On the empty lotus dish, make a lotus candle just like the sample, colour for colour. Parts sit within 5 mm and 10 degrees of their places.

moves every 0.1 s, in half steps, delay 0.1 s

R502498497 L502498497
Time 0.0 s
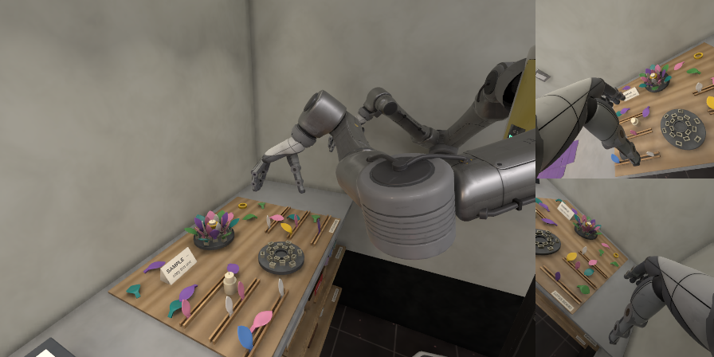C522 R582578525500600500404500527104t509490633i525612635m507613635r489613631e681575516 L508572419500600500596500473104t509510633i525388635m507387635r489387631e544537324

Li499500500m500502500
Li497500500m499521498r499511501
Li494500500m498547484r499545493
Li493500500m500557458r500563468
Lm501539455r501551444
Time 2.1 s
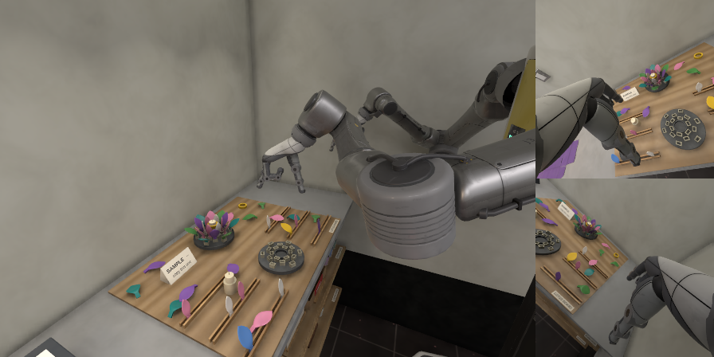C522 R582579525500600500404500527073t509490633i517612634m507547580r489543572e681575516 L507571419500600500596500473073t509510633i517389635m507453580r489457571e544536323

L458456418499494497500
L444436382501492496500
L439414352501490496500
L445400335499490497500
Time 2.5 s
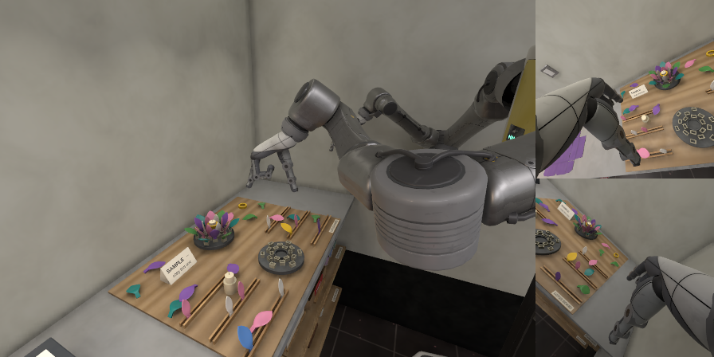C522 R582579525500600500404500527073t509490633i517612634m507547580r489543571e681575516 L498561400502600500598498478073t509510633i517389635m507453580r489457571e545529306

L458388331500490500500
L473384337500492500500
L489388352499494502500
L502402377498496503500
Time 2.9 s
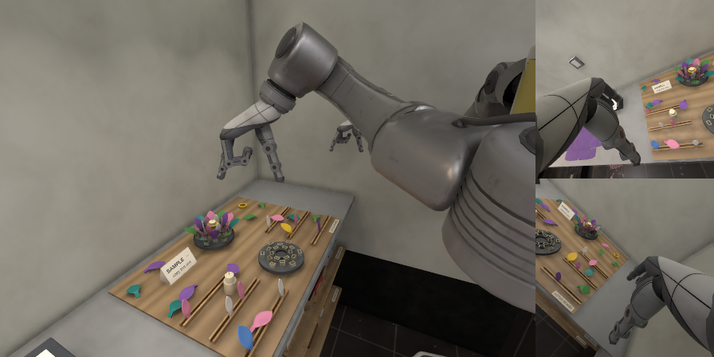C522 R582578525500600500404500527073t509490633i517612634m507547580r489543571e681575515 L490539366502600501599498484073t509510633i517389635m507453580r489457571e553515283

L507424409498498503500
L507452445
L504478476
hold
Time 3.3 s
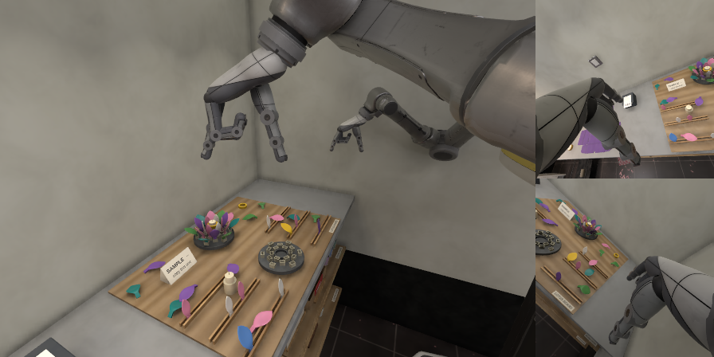C522 R583578525500600500404500527073t509490633i517612634m507547580r489543571e681575516 L491525350500600500599500485073t509510633i517389635m507453580r489457571e558509274

hold
L503498499
hold
hold
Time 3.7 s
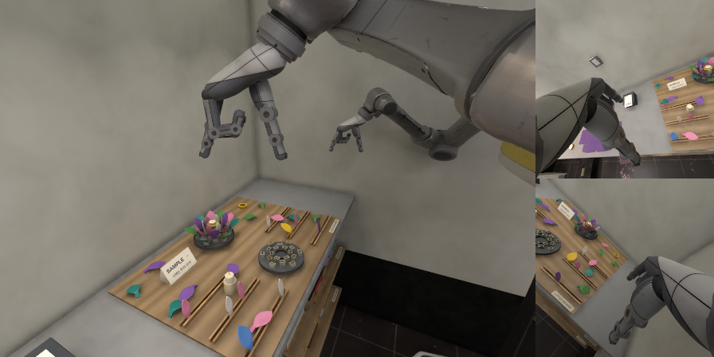C522 R582579525500600500404500527073t509490633i517612634m507547580r489543571e681575516 L491525350500600500599500485073t509510633i517389635m507453580r489457571e558509274

L504498498
L507496497
hold
hold
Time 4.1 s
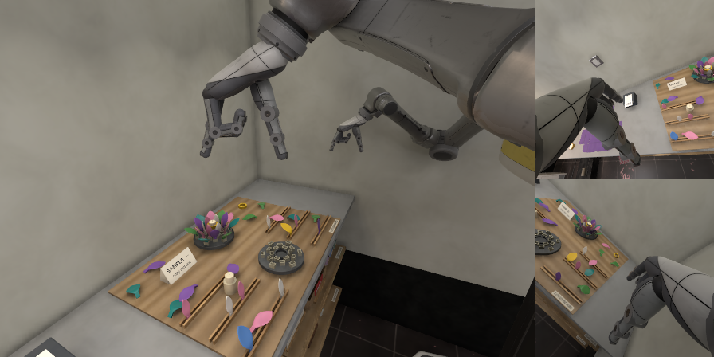C522 R582578525500600500404500527073t509490633i517612634m507547580r489543571e681575516 L491525350500600500599500485073t509510633i517389635m507453580r489457571e558509274

hold
R501498498
R493494496500498500500
R480490487499496502500
R462482475498492503500e461488515
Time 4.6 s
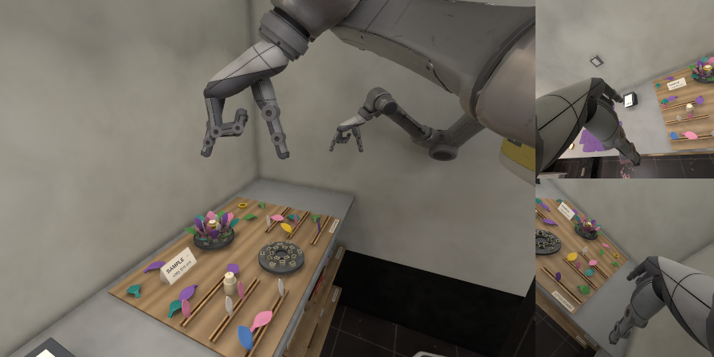C522 R581578525500600500403500526073t509490633i517612634m507547580r489543571e679575516 L492525350500600500599500485073t509510633i517389635m507453580r489457571e558509274

R442472464497488505500e447478523
R427462455497484505500e431468529
R417456444495482504500e418462530
R411446435495480504500e408452531
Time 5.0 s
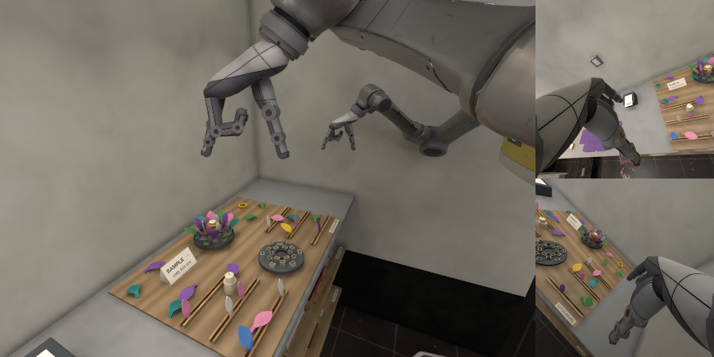C522 R568572517498600498401498517073t509490633i517612634m507547580r489543571e666569522 L491525350500600500599500485073t509510633i517389635m507453580r489457571e558509274

R412438430497480505500e404440530
R413430429498480503500e402428529
R420426429499480502500e403416527
R425422432499484502500e408406524
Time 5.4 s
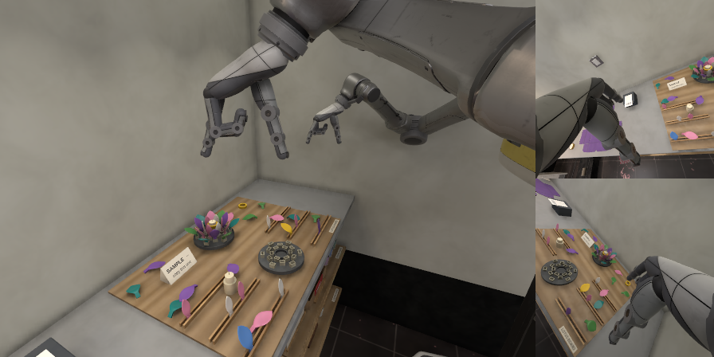C522 R549560502498600496400498503073t509490633i517612634m507547580r489543571e646554528 L491525350500600500599500485073t509510633i517389635m507453580r489457571e558508274

R435422438500488500500e416400519
R444422447502490501500e425396513
R455422456502492501500e437396509
R463426466503496499500e449402505
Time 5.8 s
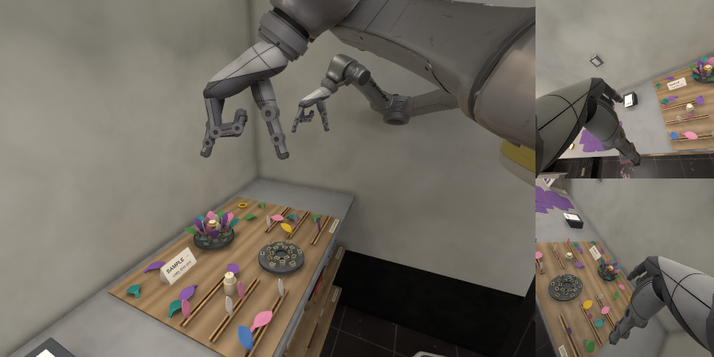C522 R536545490499600497400499494073t509490633i517612634m507547580r489543571e630532531 L491525350500600500599500485073t509510633i517389635m507453580r489457571e558509274

R470430476503500499500e457406500
R478436483502502501500e469416499
R483444489502502501500e479426499
R490454493502502501500e483444496
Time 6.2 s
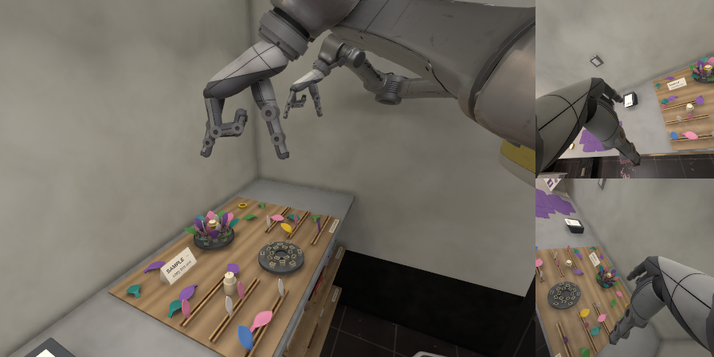C522 R530531485500600499400500494073t509490633i517612634m507547580r489543571e624514531 L491525349500600500599500485073t509510633i517389635m507453580r489457571e558509274

R495464497502504501500e488458497
R499478497e492476497 Le498496503
Re497492498
hold
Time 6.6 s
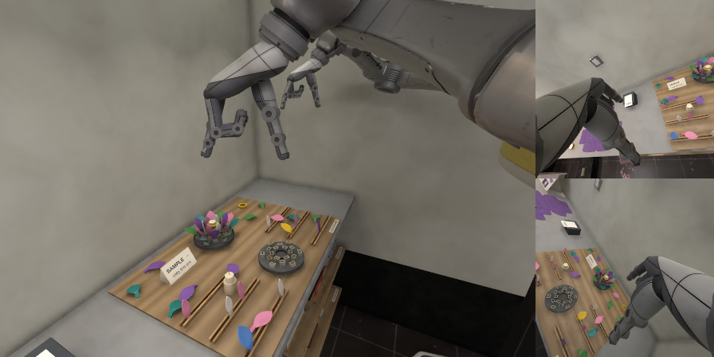C522 R528525485500600500400500496073t509490633i517612634m507547580r489543571e623508531 L491525349500600500599500485073t509510633i517389635m507453580r489457571e559507273

R503500499
hold
hold
hold
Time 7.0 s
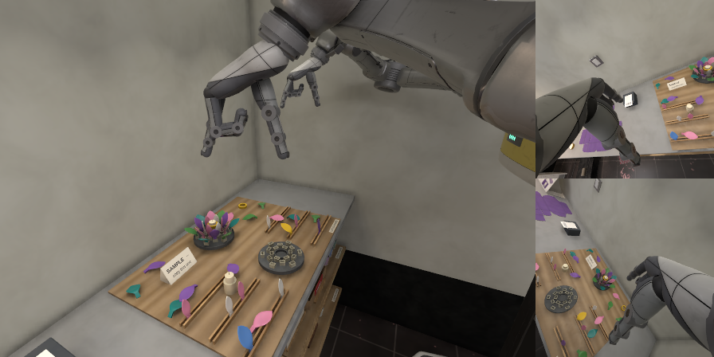C522 R528525485500600500400500495073t509490633i517612634m507547580r489543571e623508531 L491525350500600500599500485073t509510633i517389635m507453580r489457571e559508273

L503498499
R507496500
hold
hold
hold
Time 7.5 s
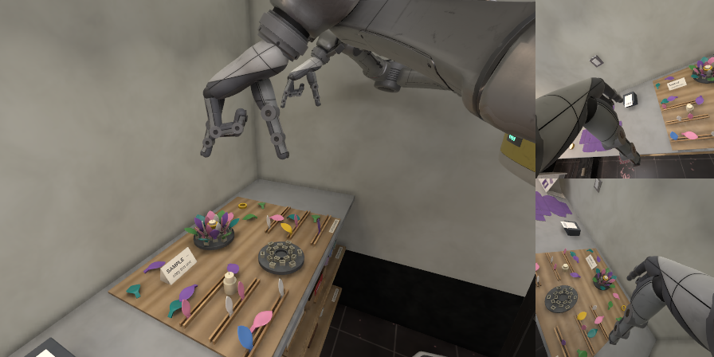C522 R529525485500600500400500495073t509490633i517612634m507547580r489543571e623508531 L491525350500600500599500485073t509510633i517389635m507453580r489457571e559508273

hold
B503500499
B508501496
B516501492
B524502489
B532502486
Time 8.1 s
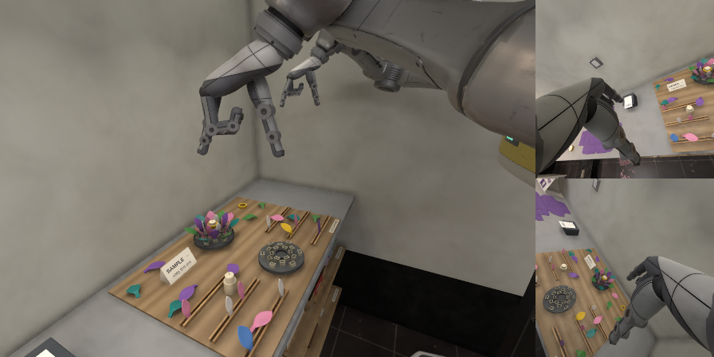C522 R527524487500600501400500497073t509490633i517612634m507547580r489543571e620508533 L487524353500600500599500484073t509510633i517389635m507453580r489457571e551508277

B539503483
B544503481
B548503479
B550503477
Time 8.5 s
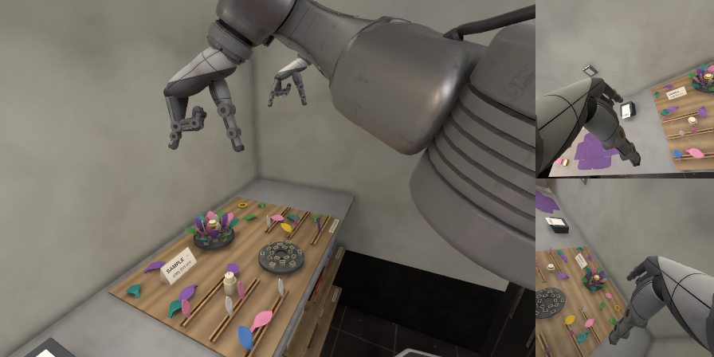C522 R515525498500600500400500502073t509490633i517612634m507547580r489543571e611508539 L469525366500600500598500479073t509510633i517389635m507453580r489457571e528508287

B552503476
B552503476
B551503477
B548503479
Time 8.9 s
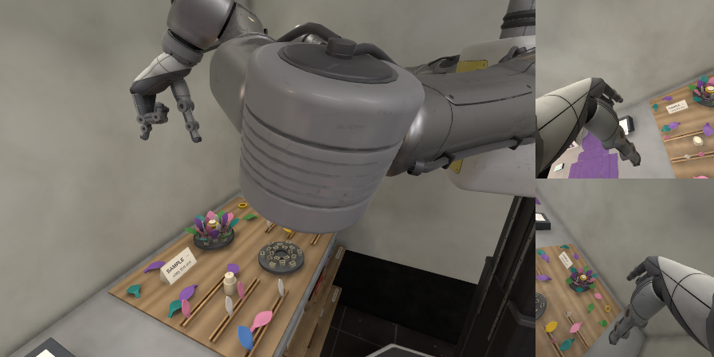C522 R502525514500600500400500509073t509490633i517612634m507547580r489543571e601508548 L447525385500600500596500472073t509510633i517389635m507453580r489457571e501508302

B544503480
R507496497 B540502482
B534502485
B527502488
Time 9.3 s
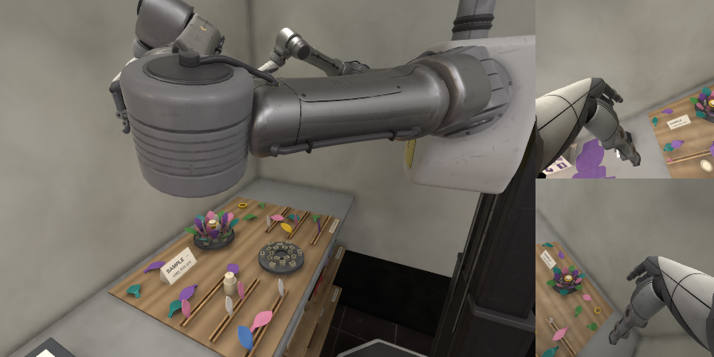C522 R492525527500600500401500514073t509490633i517612634m507547580r489543571e594508555 L430525401500600500594500467073t509510633i517389635m507453580r489457571e481507314

B518502491
B511501495
hold
hold
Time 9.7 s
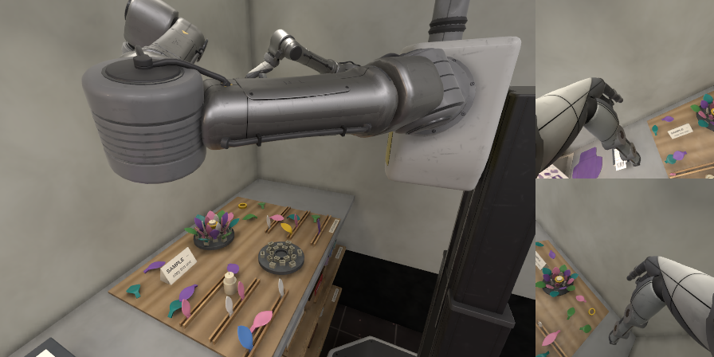C522 R488525532500600500401500516073t509490633i517612634m507547580r489543571e592508558 L424525408500600500594499465073t509510633i517389635m507453580r489457571e474507319

hold
hold
hold
hold
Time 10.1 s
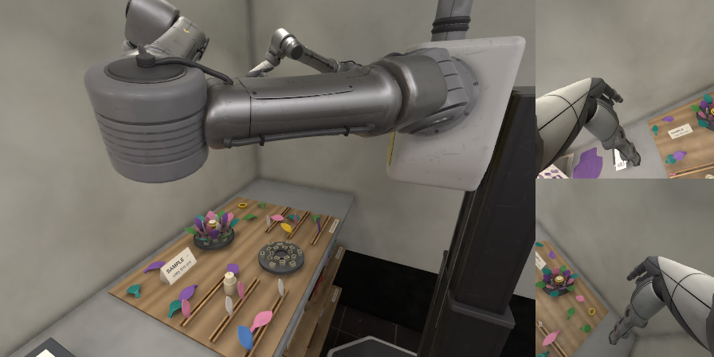C522 R489525532500600500401500516073t509490633i517612634m507547580r489543571e591508557 L425525407500600500594500465073t509510633i517389635m507453580r489457571e474508319

R503500499 L503500499
R506504499e496510499 L505504496e497508505
R507514497e494520498 L505514496e497520505
R504526498e494530498 L504524498e496530507
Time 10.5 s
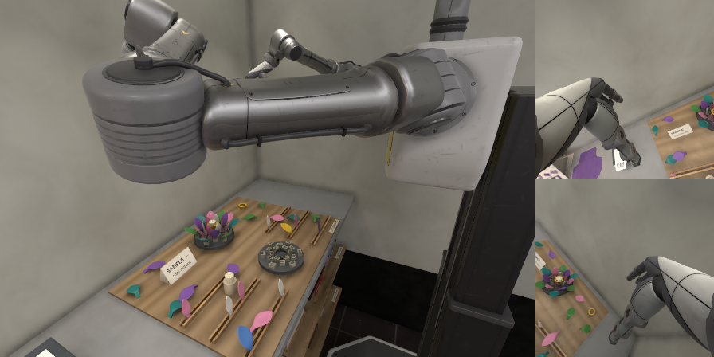C522 R489526532500600500401500516073t509490633i517612634m507547580r489543571e592510558 L424526407500600500594500465073t509510633i517389635m507453580r489457571e474509319

R501534498e494538498 L502534501e495538508
R500542500e494544498 L502542501e496544507
R502548501e496550499 L502550501e498550503
R503554499e496554499 L504554498e498554503
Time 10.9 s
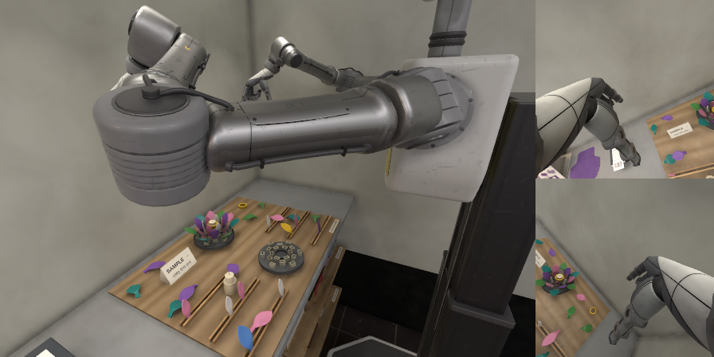C522 R489534532500600500401500516073t509490633i517612634m507547580r489543571e592518558 L424534407500600500594500465073t509510633i517389635m507453580r489457571e474518319

R504550498e496552499 L504550498e498554503
R504546498e494550498 L504546498e497550505
R503546499e496550499 L503546499e497550505
R503548499e494552498 L503546499e497550505
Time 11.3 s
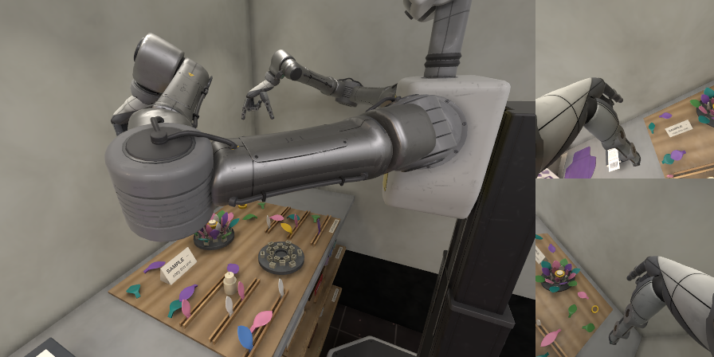C522 R489545532500600500401500516073t509490633i517612634m507547580r489543571e592528558 L425545407500600500594500465073t509510633i517389635m507453580r489457571e475528318

R503546499e494550498 L502544501e497550505
R503544499e494548498 L503544499e496548507
R503544499e494548498 L503546499e497550505
R503544499e494548498 L503546499e497550505
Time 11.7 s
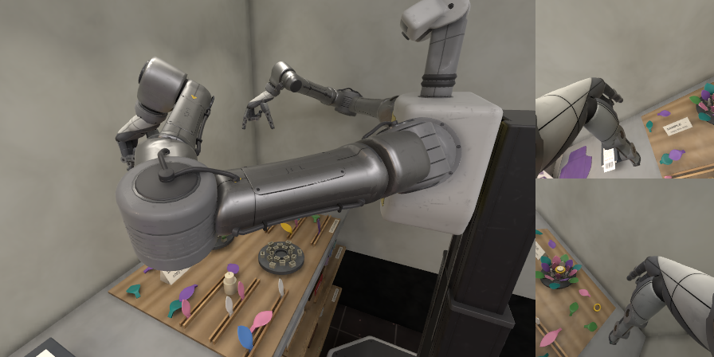C522 R489555532500600500401500516073t509490633i517612634m507547580r489543571e592538558 L424555407500600500594500465073t509510633i517389635m507453580r489457571e475538319

R501546498e494550498 L503546499e497552505
R501546498e494550498 L503544499e497550505
R503546499e494550498 L501544498e497550505
R504544498e496550499 L501544498e497550505
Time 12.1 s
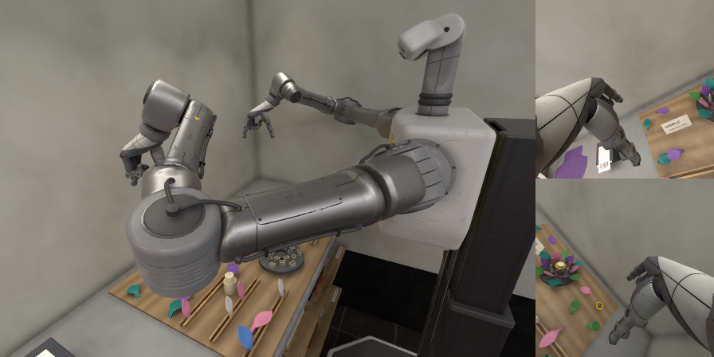C522 R489565532500600500401500516073t509490633i517612634m507547580r489543571e592548558 L424565407500600500594500465073t509510633i517389635m507453580r489457571e475548319

R504546498e496550499 L503546499e497552505
R503546499e494550498 L503546499e497550505
R502546501e494550498 L503546499e497550505
R503548499e496550499 L503546499e498550503
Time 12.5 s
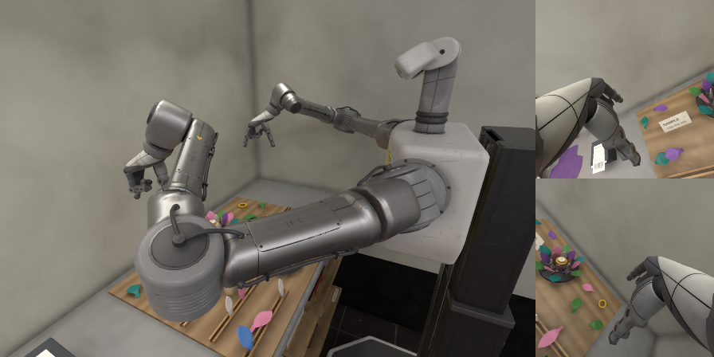C522 R489575532500600500401500516073t509490633i517612634m507547580r489543571e592558558 L424575407500600500594500465073t509510633i517389635m507453580r489457571e474558319

R503548499e496550499 L503548499e498552503
R503544499e494550498 L504546498e497550505
R501544498e494550498 L503544499e497550505
R501542498e494548498 L501540498e497548505
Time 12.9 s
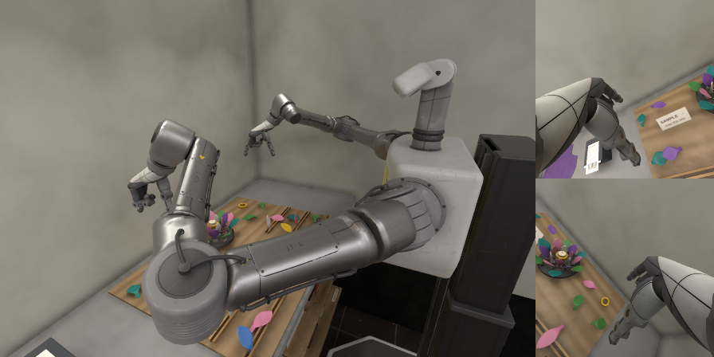C522 R489585532500600500401500516073t509490633i517612634m507547580r489543571e592568558 L425585407500600500594500465073t509510633i517389635m507453580r489457571e475568319

R503536499e494544498 L501536498e496544507
R503526499e494536498 L503526499e498536506
R503518499e494524498 L503518499e496526507
hold
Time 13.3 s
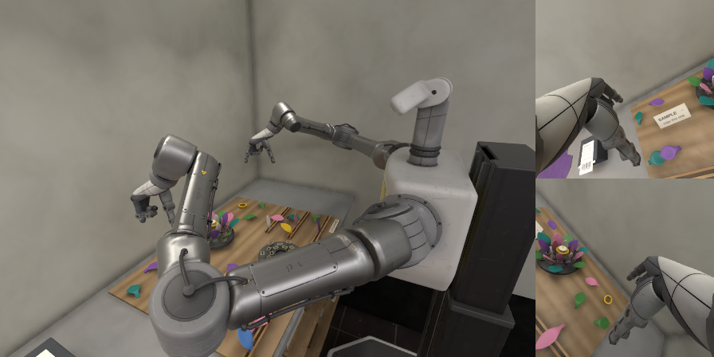C522 R489592532500600500401500516073t509490633i517612634m507547580r489543571e591575557 L424592407500600500594500465073t509510633i517389635m507453580r489457571e474575319

hold
hold
hold
hold
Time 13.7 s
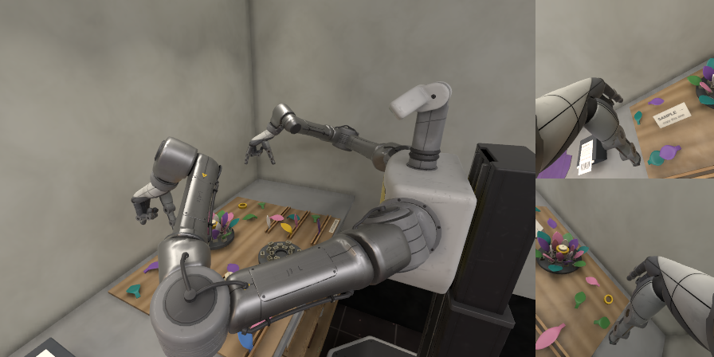C522 R489593532500600500401500516073t509490633i517612634m507547580r489543571e591575557 L424593407500600500594500465073t509510633i517389635m507453580r489457571e474575319

L503500499
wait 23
R502504497500494500500t501505501i500492502
R501510496499486502500t501508501i499488502
R500520493496474502500t502510500i500487501
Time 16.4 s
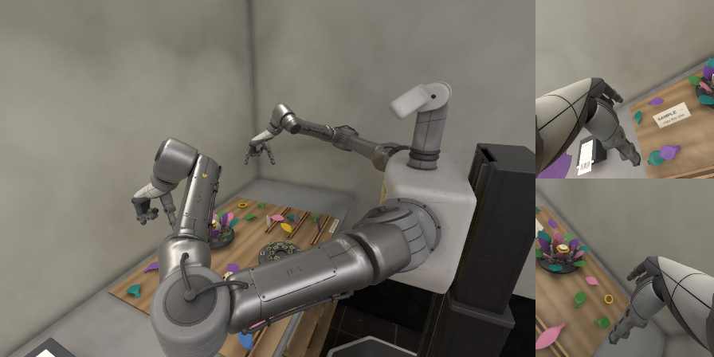C522 R489593532500600500401500514068t509493634i517607635m507547580r489543571e592576558 L424593407500600500594500465073t509510633i517389635m507453580r489457571e474575319

R498530489494464501500t502510500i500489500
R496536488493456500500t502510500i500490500
R494540487493452500500t502510500i500490500
R493542486492450502500t502510500i500490500
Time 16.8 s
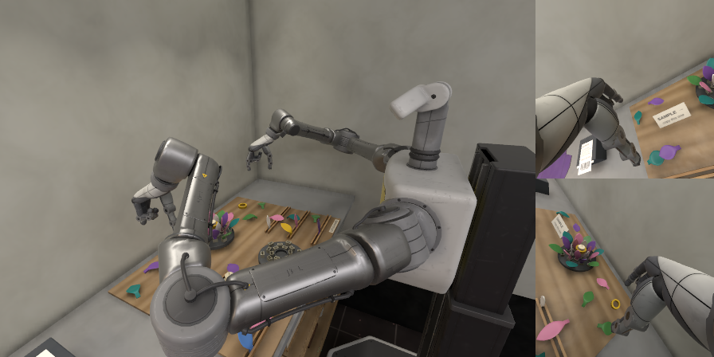C522 R488600529500600497401500486047t511506634i516592636m507547580r489543571e592581558 L424593407500600500594500465073t509510633i517389635m507453580r489457571e474575319

R494542484492450502500t502510500i500490500
R495542485493450500500t502510500i500489500
R495540485494450498500t502509500i500489500
R493540486492450497500t501508500
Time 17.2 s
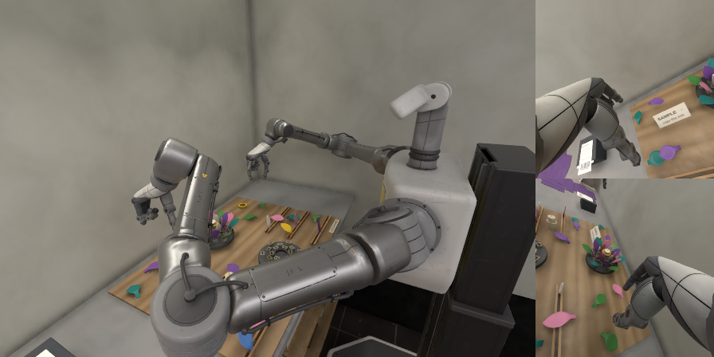C522 R486609526502600492412498452027t513519634i516578636m507547580r489543571e588587556 L424593407500600500594500465073t509510633i517389635m507453580r489457571e474575319

R493540486493450496500t501507500i500494499
R494542484495450497500t502509500i500495499
R494540484495450497500t500501500i500494499
R492540483496450495500t501511497i502484496m500500497r500501498
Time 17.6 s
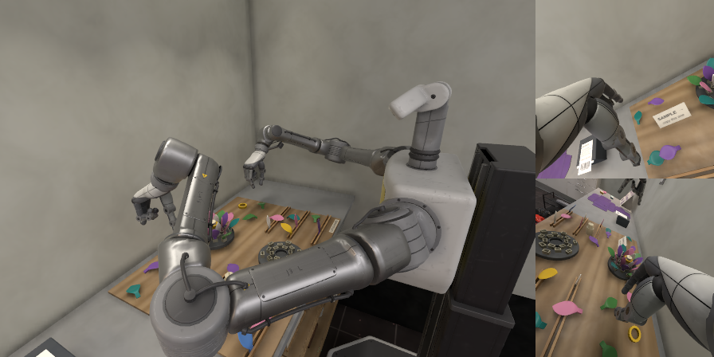C522 R485618523508599489435497424013t515529634i517570635m507547580r489543571e578591551 L424593407500600500594500465073t509510633i517389635m507453580r489457571e474575319

R492540483496450495500t500501500i500500501m500501500r500501500
R492542483497448493500t500502501m500500501
R494542484497450493500t500502500i500501500m500500501
R492540483497450493500t500501500i499502500
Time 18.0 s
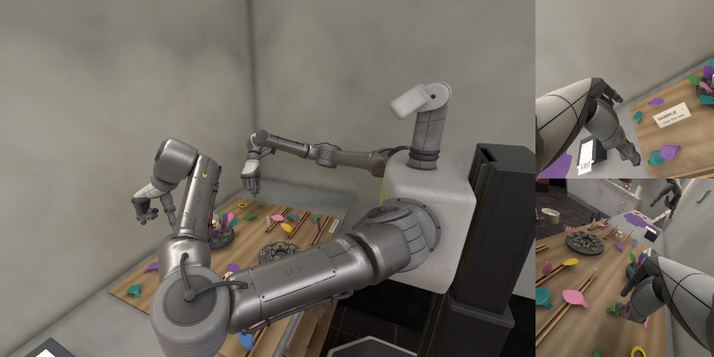C522 R483627520516598490466496406009t515532634i517568635m507547580r489544571e564594544 L424593407500600500594500465073t509510633i517389635m507453580r489457571e474575319

R494540484499450494500
R495540482500452493500t500498501e427480447
R495538485502458494500e435466453
R497528491502472497500e450474463
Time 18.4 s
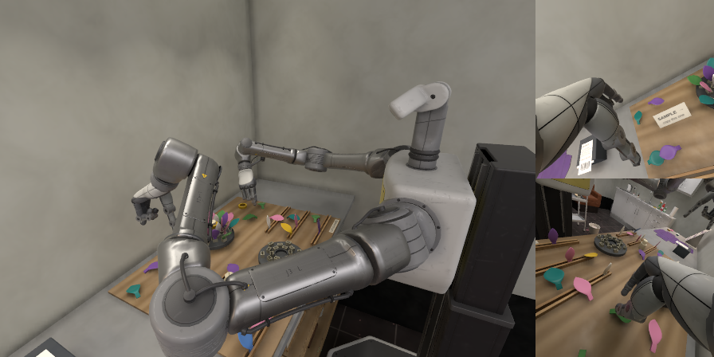C522 R482636517523597495500495400009t516532634i516568635m507547580r489544571e551591534 L424593407500600500594500465073t509510633i517389635m507453580r489457571e474575319

R501522496501484498500e468492472
R504514498e484500485
hold
hold
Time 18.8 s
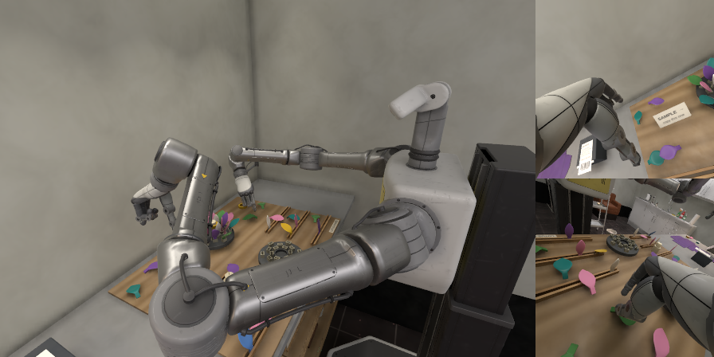C522 R481640516525597498511495401010t515532634i516568635m507547580r489544571e548590532 L424593407500600500594500465073t509510633i517389635m507453580r489457571e474575319

hold
R499518502
R498538503
R499546502
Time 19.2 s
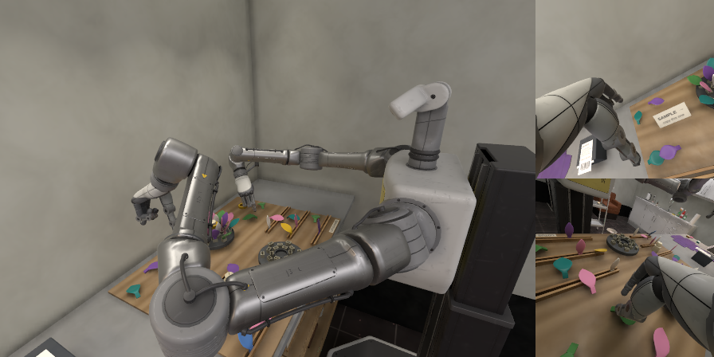C522 R481643516525597498511495401010t515532634i516568635m507547580r489544571e547591530 L424593407500600500594500465073t509510633i517389635m507453580r489457571e474575319

R503540499
R504530501
R506518499
R504510498
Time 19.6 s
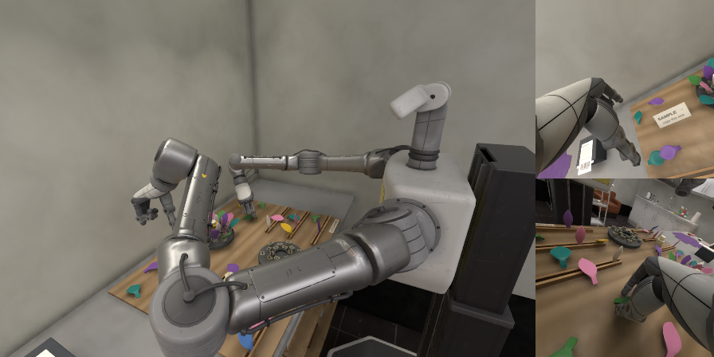C522 R481651516525597498510495401010t515532634i516568635m507547580r489544571e547595529 L424593407500600500594500465073t509510633i517389635m507453580r489457571e474575319

R503508499
hold
hold
hold
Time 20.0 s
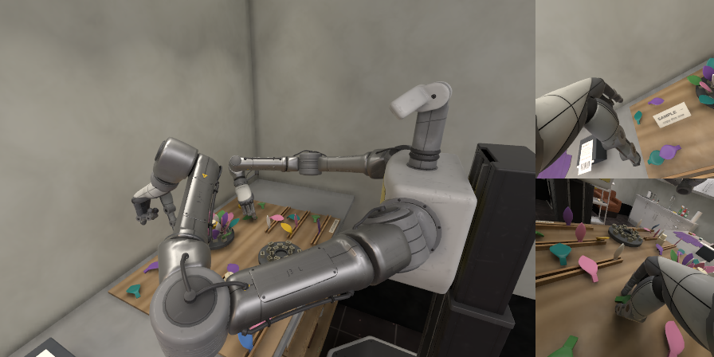C522 R481651516524597498510496401009t516533634i516568635m507547580r489544571e547595528 L425593407500600500594500465073t509510633i517389635m507453580r489457571e474575319

R503502499
R504498498
hold
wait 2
Rt500504500i500497500
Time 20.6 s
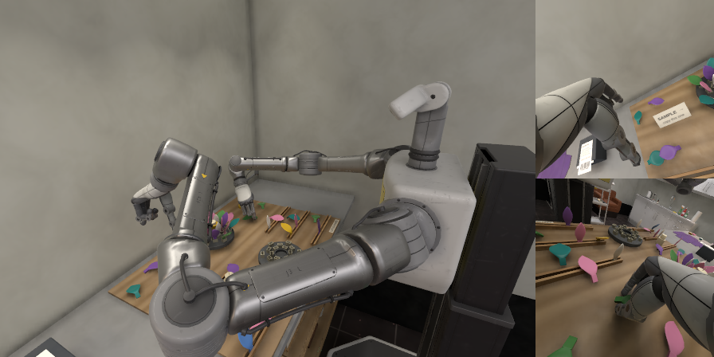C522 R481651516525597498510495401009t515532634i516568635m507547580r489544571e547595529 L424593407500600500594500465073t509510633i517389635m507453580r489457571e474575319

Rt501505500i501496500
Rt501506500i501496500
Rt501505500i501496500m500500501
Rt501505500i500496500
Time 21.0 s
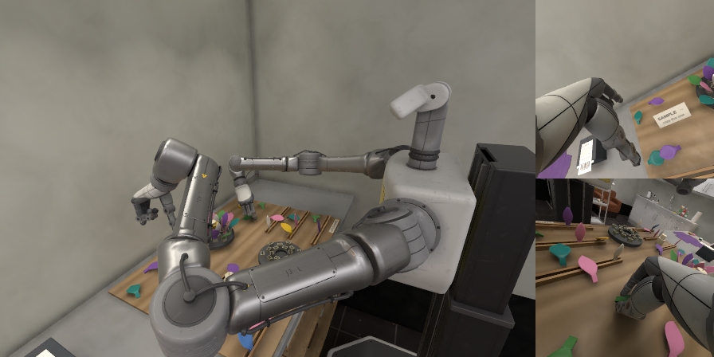C522 R481651516525597498510495401002t516537635i517564636m507547580r489544571e547595529 L424593407500600500594500465073t509510633i517389635m507453580r489457571e474575319

Rt500501500i499499500
Rt500505498i500495498m500500498r500500498
Rt500506498m500500496r500500497
Rt501507498i501493498r500500497
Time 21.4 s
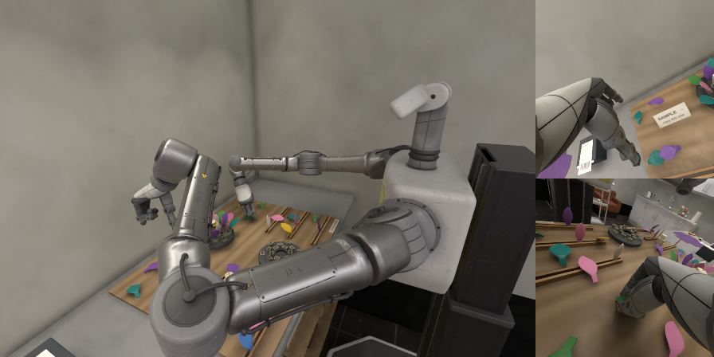C522 R481651516525597498510495401001t516538634i517563635m507547578r489544570e547595529 L424593407500600500594500465073t509510633i517389635m507453580r489457571e474575319

Rt500507498m500500497r500500497
R503492499t500507498m500500497r500500497
R503480499t500507498m500500497r500500497
R510468488499492504500t500505499i501496499m500500497r500501498
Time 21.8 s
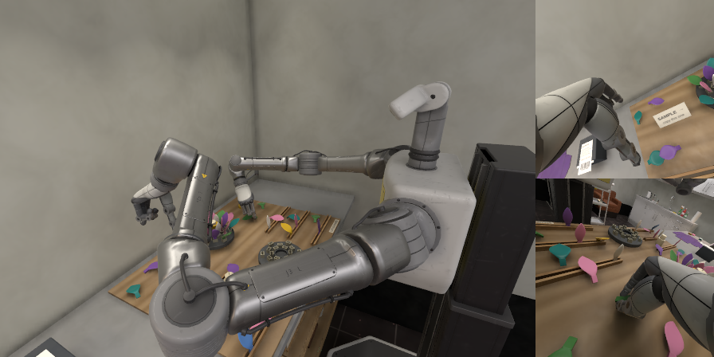C522 R480650516525597498510495401000t517538634i517563635m507547575r489544566e547595529 L424593407500600500594500465073t509510633i517389635m507453580r489457571e474575319

R518458469499478509500t500505499
R527450448497466515500t500505499e516474523
R532444433495456518500t500505499e518462524
R537442426491450521500e514466519
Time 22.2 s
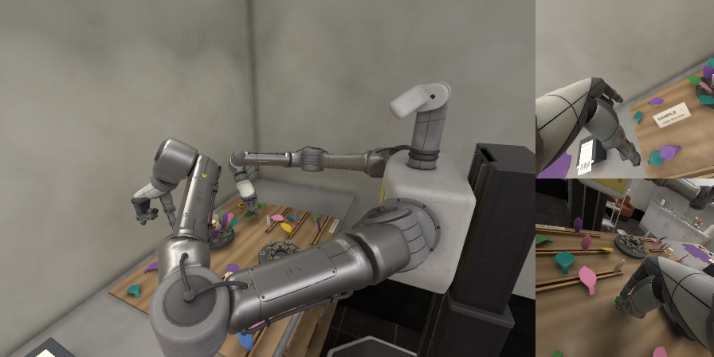C522 R485641507515599501532496405001t516538635i518563636m507547573r489545565e551590535 L424593407500600500594500465073t509510633i517389635m507453580r489457571e474575319

R538444424490448520500e507462512
R539452423486448517500t500506498i500495498m500500501e498468503
R537460421485446516500t500507498i500494498m499500500e493482496
R537470421482444517500t500507498i501494498m500500499e488480492
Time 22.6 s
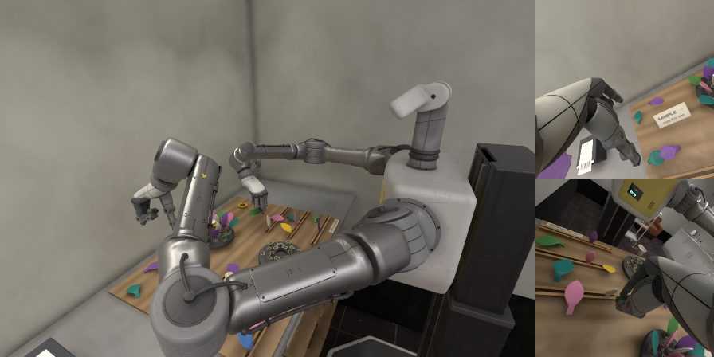C522 R492631491501600496565496425000t517539635i517563635m507547573r489545565e553584537 L424593407500600500594500465073t509510633i517389635m507453580r489457571e474575319

R537476421480446516500t500506498r500500499e487482491
R537486421480446513500t500506498e480502482
R534492422478444512500t500506498e475504476
R534498422476444508500t500506498e473494475
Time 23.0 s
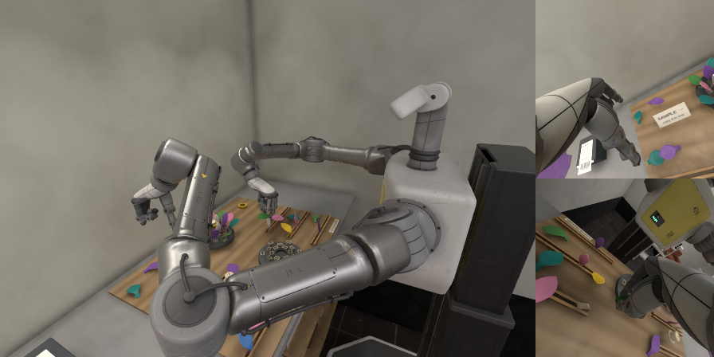C522 R498628474495598482590496456000t517538634i518563635m507547572r489545564e550582534 L424592407500600500594500465073t509510633i517389635m507453580r489457571e474575319

R536502423477446506500t500506498e469506470
R534504422476446504500t500506498e467506466
R532508423475446502500t500506498e461502458
R532514423476446501500t500506498e459494454
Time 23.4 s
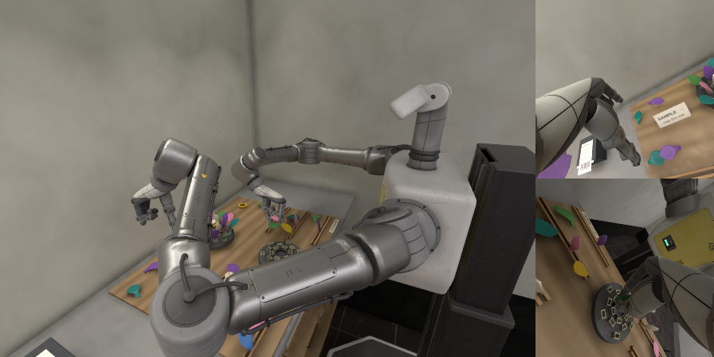C522 R505629457502594465600495495000t517538634i518563635m507547572r489545564e543581528 L424593407500600500594500465073t509510633i517389635m507453580r489457571e474575319

R533520424477446499500t500506498e457500448
R532522423476446496500t500506499e456516440
R530526422476446494500t500506499e457530434
R527528429478452493500t500507499e456520428
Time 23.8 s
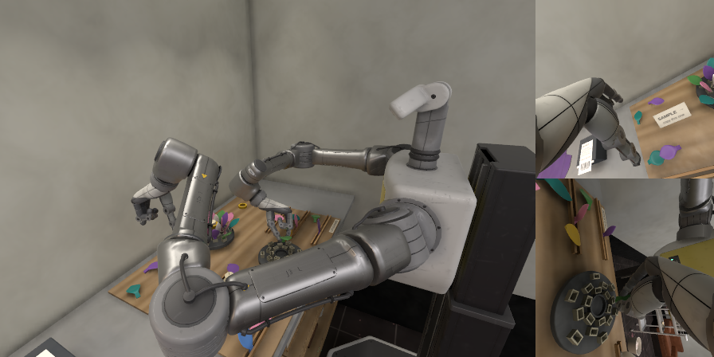C522 R512633440521586453594496534001t516538634i518563635m507547572r489545564e534584516 L424593407500600500594500465073t509510633i517389635m507453580r489457571e474575319

R525528440483458493500t500506499i500495499e463510435
R520524455489470495500t500505499
R513522473492482497500t500505499m500500501r500500501
R507516490t500505498
